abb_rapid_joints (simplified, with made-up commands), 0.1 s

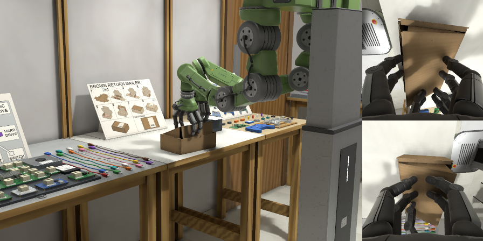R joints -16 11 47 56 125 148 -40, 549 -38 118, 0 9 -100, -100 2 0, 16, tips 18 -18 147, 18 14 145, -18 16 146, -18 -18 147. L joints -15 -8 66 52 142 126 -30, 534 51 99, 12 -14 -98, 99 -2 13, 80, tips 18 49 146, 18 -48 147, -18 -50 147, -18 46 147. Torso joints 714. Base. Camera -772 1524 500, 66 -73 -18, -74 -67 0
T_ROB_R: MoveAbsJ [-16.4,11.0,47.2,56.0,125.4,147.6,-40.1], v10, fine, tool0;
T_ROB_R: g_MoveTo 15.8;
T_ROB_R: Set_thumb [18.5,-17.8,146.8];
T_ROB_R: Set_index [18.4,14.0,145.1];
T_ROB_R: Set_middle [-18.4,15.7,146.0];
T_ROB_R: Set_ring [-18.4,-17.8,146.9];
T_ROB_L: MoveAbsJ [-14.8,-8.4,66.3,52.4,141.5,126.3,-29.9], v10, fine, tool0;
T_ROB_L: g_MoveTo 80.4;
T_ROB_L: Set_thumb [18.4,48.6,146.5];
T_ROB_L: Set_index [18.4,-47.8,146.9];
T_ROB_L: Set_middle [-18.4,-49.6,146.6];
T_ROB_L: Set_ring [-18.4,46.2,147.1];
Set_torso [713.7];
Set_base [0.0,0.0,0.0];

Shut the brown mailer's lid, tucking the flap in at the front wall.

T_ROB_R: MoveAbsJ [-16.5,9.9,45.2,58.0,127.1,145.4,-38.3], v100, fine, tool0;
T_ROB_R: g_MoveTo 22.0;
T_ROB_R: Set_thumb [18.5,-17.2,146.2];
T_ROB_R: Set_index [18.4,19.5,147.0];
T_ROB_R: Set_middle [-18.4,19.0,146.4];
T_ROB_R: Set_ring [-18.4,-18.5,146.5];
T_ROB_L: MoveAbsJ [-15.1,-11.2,68.5,54.0,140.4,128.1,-30.6], v150, fine, tool0;
T_ROB_L: g_MoveTo 78.5;
T_ROB_L: Set_thumb [18.4,48.2,146.4];
T_ROB_L: Set_index [18.4,-47.0,146.9];
T_ROB_L: Set_middle [-18.4,-47.9,146.6];
T_ROB_L: Set_ring [-18.4,47.8,147.1];
Set_base [-0.1,0.0,0.0];
